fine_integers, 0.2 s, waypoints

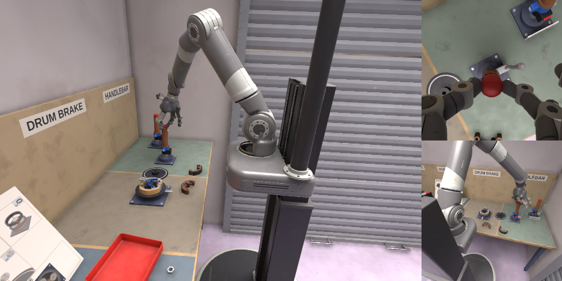R 528 -376 227, 30 -17 -94, -48 -88 0, 25, tips 0 -25 175, 30 95 176, 0 23 178, -30 95 176. Base. Camera 178 810 636, 7 -92 -38, -100 -9 4
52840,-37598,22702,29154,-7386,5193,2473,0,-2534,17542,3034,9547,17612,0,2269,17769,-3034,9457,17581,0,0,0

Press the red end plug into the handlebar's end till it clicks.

52845,-37596,22696,29168,-7394,5217,3071,0,-2891,17573,3034,9586,17546,0,2632,17798,-3034,9468,17572,5,0,-2
